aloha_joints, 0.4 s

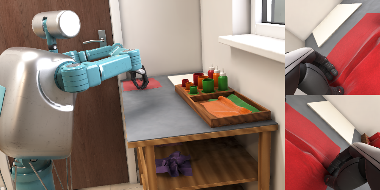R joints 115 -5 -93 69 58 -100 107, 655 23 13, 0 0 -100, 81 -58 0, 4, tips 16 40 122, 20 57 123, 4 61 123. L joints 106 28 -74 57 84 -60 -9, 770 181 15, 1 0 -100, -81 58 0, 26, tips 15 -26 124, 21 -68 125, 4 -68 125. Torso joints 70. Base. Camera -352 -1283 442, 59 76 -28, 77 -63 -9
[1.852, 0.490, -1.300, 1.000, 1.461, -1.054, -0.158, 0.28, 0.015, -0.026, 0.124, 0.021, -0.068, 0.125, 0.004, -0.068, 0.125, 2.009, -0.079, -1.620, 1.208, 1.014, -1.738, 1.863, 0.04, 0.016, 0.040, 0.122, 0.020, 0.057, 0.123, 0.004, 0.061, 0.123, 0.070, 0.000, 0.000, 0.000]

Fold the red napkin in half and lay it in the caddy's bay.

[1.849, 0.489, -1.301, 0.997, 1.460, -1.054, -0.160, 0.00, 0.017, -0.050, 0.117, 0.021, -0.052, 0.121, 0.004, -0.059, 0.123, 2.007, -0.082, -1.622, 1.201, 1.016, -1.736, 1.861, 0.23, 0.015, 0.028, 0.124, 0.021, 0.065, 0.126, 0.004, 0.065, 0.126, 0.070, 0.000, 0.000, 0.000]
